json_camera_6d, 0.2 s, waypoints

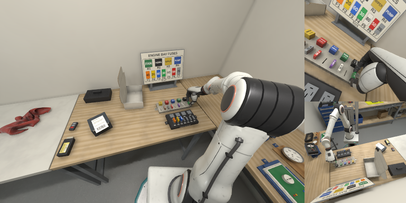R 312 9 847, 0 72 69, -21 -67 71, 6, tips 22 51 175, 21 95 177, 9 61 98, -14 57 87, -30 57 78. Base. Camera 641, 0 -72 -69
{"arm": {"position": [0.312, 0.009, 0.847], "rotation": [-0.977, 0.144, -0.157, -0.213, -0.674, 0.707], "gripper": 0.006, "thumb": [0.022, 0.051, 0.175], "index": [0.021, 0.095, 0.177], "middle": [0.009, 0.061, 0.098], "ring": [-0.014, 0.057, 0.087], "little": [-0.030, 0.057, 0.078]}, "base": [0.000, 0.000, 0.000]}

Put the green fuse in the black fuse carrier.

{"arm": {"position": [0.312, 0.006, 0.845], "rotation": [-0.975, 0.149, -0.164, -0.221, -0.673, 0.706], "gripper": 0.000, "thumb": [0.024, 0.075, 0.166], "index": [0.025, 0.069, 0.169], "middle": [0.009, 0.061, 0.092], "ring": [-0.014, 0.058, 0.082], "little": [-0.030, 0.058, 0.074]}, "base": [0.000, 0.000, 0.000]}
